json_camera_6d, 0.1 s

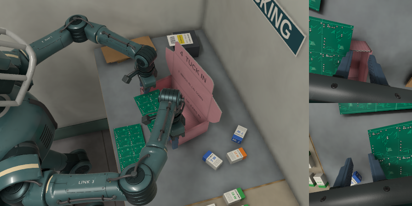R 64 138 1101, 7 73 68, -38 -61 69, 33. L -41 -62 1261, -6 49 87, -38 -82 43, 33. Base. Camera 1821, -1 -61 -80
{"right": {"position": [0.064, 0.138, 1.101], "rotation": [-0.922, 0.309, -0.235, -0.382, -0.612, 0.692], "gripper": 0.033}, "left": {"position": [-0.041, -0.062, 1.261], "rotation": [-0.921, 0.311, -0.234, -0.385, -0.816, 0.432], "gripper": 0.033}, "base": [0.000, 0.000, 0.000]}

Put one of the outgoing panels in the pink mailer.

{"right": {"position": [0.098, 0.103, 1.125], "rotation": [-0.894, 0.363, -0.263, -0.441, -0.608, 0.660], "gripper": 0.035}, "left": {"position": [-0.015, -0.082, 1.276], "rotation": [-0.904, 0.344, -0.256, -0.425, -0.794, 0.434], "gripper": 0.035}, "base": [0.000, 0.000, 0.000]}
